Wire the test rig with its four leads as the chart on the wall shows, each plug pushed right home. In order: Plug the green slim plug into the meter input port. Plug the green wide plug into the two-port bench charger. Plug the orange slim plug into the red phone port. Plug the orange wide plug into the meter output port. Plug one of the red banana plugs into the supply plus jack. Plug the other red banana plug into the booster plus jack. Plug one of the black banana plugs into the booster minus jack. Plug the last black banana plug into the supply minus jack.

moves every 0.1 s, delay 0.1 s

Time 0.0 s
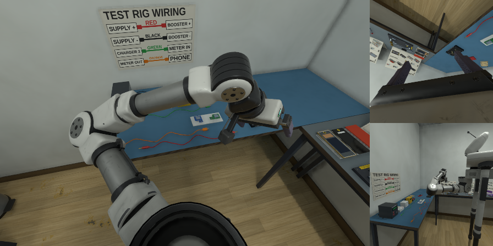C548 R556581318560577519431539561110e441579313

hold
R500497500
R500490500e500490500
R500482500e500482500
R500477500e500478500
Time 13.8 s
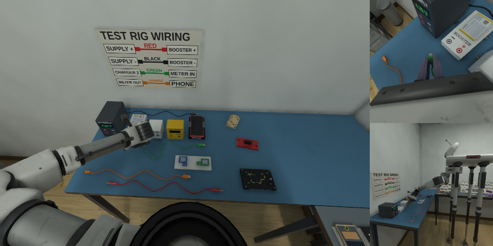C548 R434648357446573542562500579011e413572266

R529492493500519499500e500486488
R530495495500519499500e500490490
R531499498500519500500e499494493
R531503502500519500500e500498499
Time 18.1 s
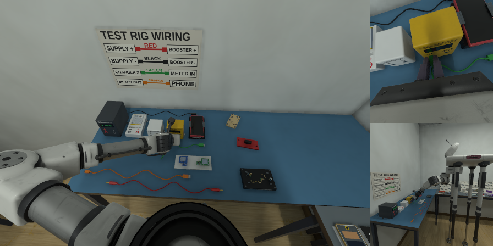C548 R484657370506573568600499492011e417573279

R500500505
R500500501502500500514e499502498
R500500500502500500511
hold
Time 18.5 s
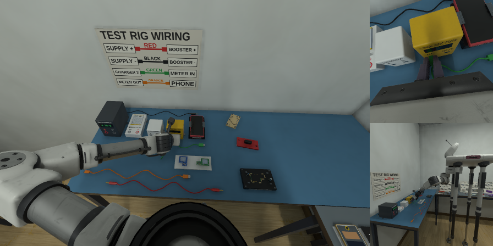C548 R484657369506573568600499492011e417573278

hold
hold
hold
R500499499
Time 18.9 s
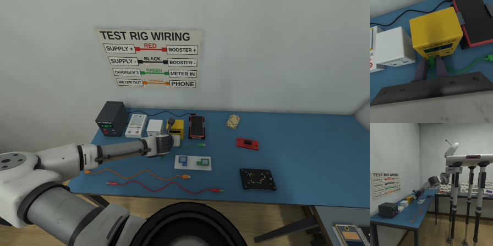C548 R484657369506572569600499492022e417574278

R501493497499502500500
R502486495499506500500
R504483493497511501500
R508484493496515501500
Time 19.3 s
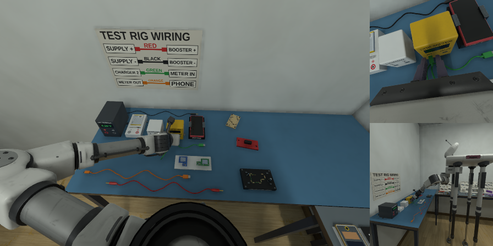C548 R485653367511574567599500484022e417565276

R514488495495518502500
R518494496495519502503e514466513
R520498497495519502500e514477515
R520501498495518503500e514482517
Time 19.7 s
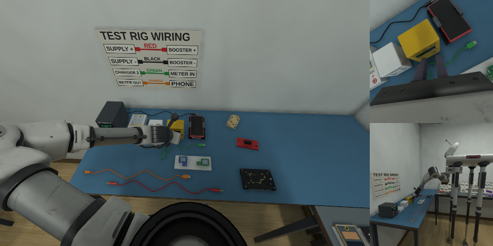C548 R492650365526579556591501458025e423551281

R521502498495519503500e518481521
R521501498496519503500e522477522
R520501498496519504500e525476523
R520501498497518504500e523482522
